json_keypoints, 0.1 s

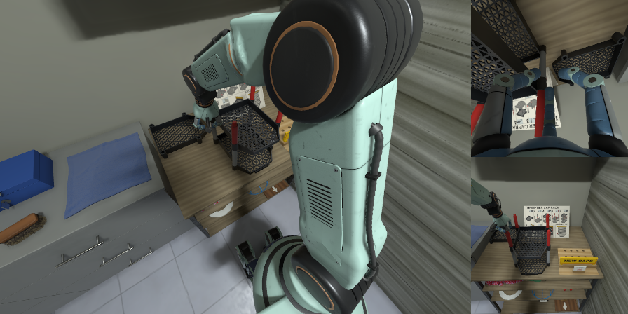R 543 97 229, 32 -4 -95, 64 74 19, 33, tips 0 -25 147, 22 13 147, -21 12 147. Base. Camera 41 182 691, 53 -22 -82, -39 -92 0
{"arm": {"points": [504.4, 101.1, 342.3, 525.8, 76.9, 223.7, 560.0, 116.5, 233.7], "thumb": [0.0, -24.5, 146.9], "index": [21.5, 12.6, 146.8], "middle": [-21.1, 12.5, 146.9]}, "base": [0.0, 0.0, 0.000]}

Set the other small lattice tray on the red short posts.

{"arm": {"points": [529.3, 136.9, 312.7, 553.0, 114.8, 194.1, 582.6, 157.6, 203.9], "thumb": [0.0, -24.6, 146.9], "index": [21.3, 12.4, 146.8], "middle": [-21.3, 12.4, 146.9]}}
